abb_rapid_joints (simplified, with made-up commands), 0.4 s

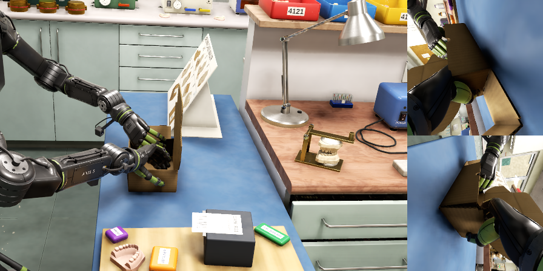R joints 50 47 -75 97 69 -14 -57, 549 -103 46, 70 14 -69, 2 98 22, 43, tips 15 18 124, 20 80 125, 4 72 125, -12 70 122, -27 72 109. L joints 31 36 -52 98 38 -29 -58, 554 88 25, 82 1 -57, -1 100 0, 0, tips 13 -40 123, 22 -53 125, 5 -52 124, -12 -53 121, -28 -51 109. Torso joints 439. Base. Camera 456 -1359 778, 15 89 -43, 99 -13 8
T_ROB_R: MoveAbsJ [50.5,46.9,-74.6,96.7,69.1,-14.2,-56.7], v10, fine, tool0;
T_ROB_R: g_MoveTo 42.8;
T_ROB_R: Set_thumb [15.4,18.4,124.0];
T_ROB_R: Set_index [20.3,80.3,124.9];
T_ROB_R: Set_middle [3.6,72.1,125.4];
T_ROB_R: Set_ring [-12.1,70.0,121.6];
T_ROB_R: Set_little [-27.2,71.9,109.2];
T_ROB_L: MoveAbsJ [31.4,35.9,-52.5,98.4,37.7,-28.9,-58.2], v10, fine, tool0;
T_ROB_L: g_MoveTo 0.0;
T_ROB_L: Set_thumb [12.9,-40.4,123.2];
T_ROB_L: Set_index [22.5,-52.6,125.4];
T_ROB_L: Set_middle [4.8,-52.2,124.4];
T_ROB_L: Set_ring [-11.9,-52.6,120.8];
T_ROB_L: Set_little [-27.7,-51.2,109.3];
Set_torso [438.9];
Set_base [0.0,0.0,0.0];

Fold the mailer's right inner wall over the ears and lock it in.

T_ROB_R: MoveAbsJ [46.8,45.6,-69.7,98.1,54.7,-20.4,-49.7], v50, fine, tool0;
T_ROB_R: g_MoveTo 24.3;
T_ROB_R: Set_thumb [15.4,22.5,123.6];
T_ROB_R: Set_index [20.5,76.1,124.5];
T_ROB_R: Set_middle [3.9,69.0,125.3];
T_ROB_R: Set_ring [-12.1,69.8,121.6];
T_ROB_R: Set_little [-27.2,72.5,109.2];
T_ROB_L: MoveAbsJ [30.0,36.0,-53.5,95.8,37.5,-24.2,-60.3], v40, fine, tool0;
T_ROB_L: Set_thumb [19.0,-70.4,108.1];
T_ROB_L: Set_index [19.7,-36.0,117.2];
T_ROB_L: Set_middle [4.9,-44.5,120.7];
T_ROB_L: Set_ring [-11.8,-51.4,120.3];
T_ROB_L: Set_little [-27.1,-48.5,108.3];
Set_base [0.1,0.0,0.0];
